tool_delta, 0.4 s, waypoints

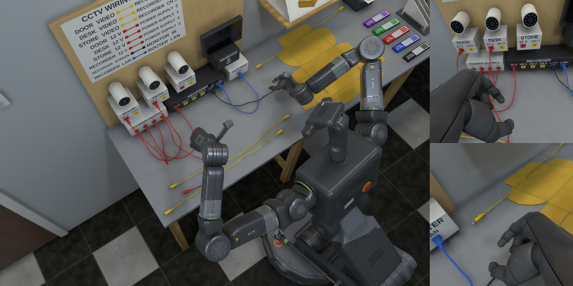R 226 1380 997, -68 69 25, 43 9 90, 16, tips 15 25 124, 15 68 125, 6 44 74, -10 40 66, -22 39 59. L -54 1191 626, 27 88 39, 81 0 -58, 17, tips 15 -25 124, 15 -70 125, 6 -43 74, -10 -40 66, -21 -39 59. Base. Camera 2246, -3 89 45, 100 3 0

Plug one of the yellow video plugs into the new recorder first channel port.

R505545499538497457499t500500500i500500500m500500500r500500500l500500500 L501500500500500500499t500500500i500500500m500500500r500500500l500500500 B500500500
